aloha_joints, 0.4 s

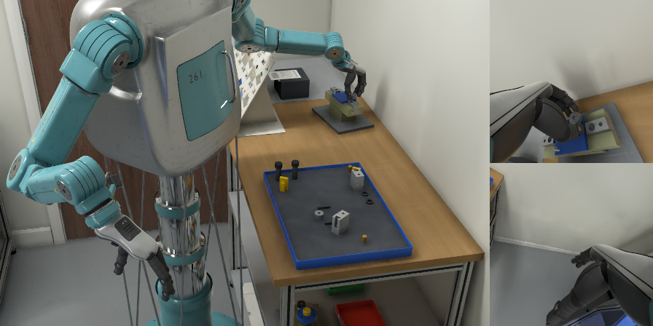R joints -22 29 46 124 53 -83 -15, 286 -482 1093, 0 0 -100, 100 0 0, 96, tips 15 -12 123, 21 106 124, 4 106 125. L joints -22 43 36 73 24 -52 44, 212 739 957, 0 -1 -100, -30 -95 1, 25, tips 16 -27 124, 24 -67 125, 6 -67 125. Torso joints 513. Base. Camera 910 -1150 1888, -44 73 -52, 86 51 -1
[-0.387, 0.753, 0.635, 1.268, 0.422, -0.913, 0.767, 0.26, 0.016, -0.027, 0.124, 0.024, -0.067, 0.125, 0.006, -0.067, 0.125, -0.389, 0.506, 0.803, 2.159, 0.923, -1.451, -0.259, 1.00, 0.015, -0.012, 0.123, 0.021, 0.106, 0.124, 0.004, 0.106, 0.125, 0.513, 0.000, 0.000, 0.000]

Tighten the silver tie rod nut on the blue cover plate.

[0.113, 0.698, 0.556, 0.994, -0.126, -1.435, 1.500, 0.28, 0.016, -0.026, 0.124, 0.024, -0.067, 0.125, 0.006, -0.068, 0.126, -0.389, 0.506, 0.803, 2.160, 0.924, -1.450, -0.259, 1.00, 0.015, -0.012, 0.123, 0.021, 0.106, 0.124, 0.004, 0.106, 0.125, 0.513, 0.000, 0.000, 0.000]
